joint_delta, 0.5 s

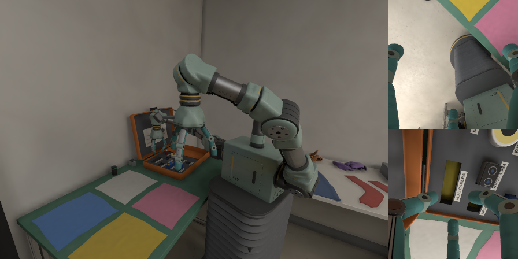R joints 83 111 -63 100 -139 141 25, 191 -645 124, 1 -2 -100, -1 100 -2, 50, tips 0 -33 147, 28 17 147, -28 16 147. L joints 141 0 -109 50 -95 142 -95, 453 -1 396, 0 0 -100, 0 -100 0, 142, tips 0 82 147, 71 -41 147, -71 -41 147. Torso joints 262. Base. Camera 782 381 622, -65 -71 -28, -74 67 4

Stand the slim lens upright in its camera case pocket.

R484314554466392586777501t500500500i500500500m500500500 L500501502503501498503500 B500500500
